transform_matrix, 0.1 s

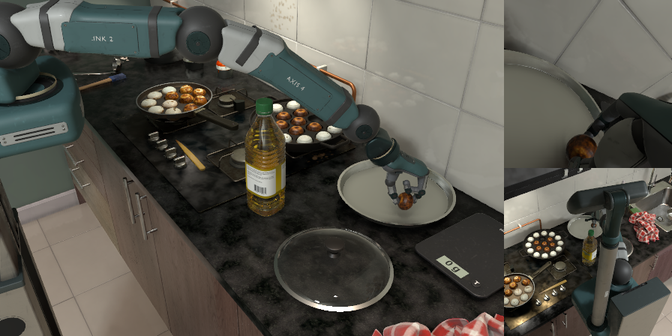R 761 -309 47, 4 -2 -100, 91 -42 4, 11, tips 15 29 124, 16 67 125, 6 43 70. Base. Camera 95 -955 708, 35 76 -55, 90 -43 -3
matrix: 0.419 0.907 0.036 0.761 0.908 -0.418 -0.019 -0.309 -0.002 0.040 -0.999 0.047; gripper: 0.011; thumb: 0.015 0.029 0.124; index: 0.016 0.067 0.125; middle: 0.006 0.043 0.070
base: 0.000 0.000 0.000

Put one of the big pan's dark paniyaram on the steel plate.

matrix: 0.418 0.908 0.040 0.762 0.908 -0.417 -0.020 -0.309 -0.001 0.045 -0.999 0.042; thumb: 0.015 0.030 0.123; index: 0.015 0.066 0.124
base: 0.000 0.000 -0.001
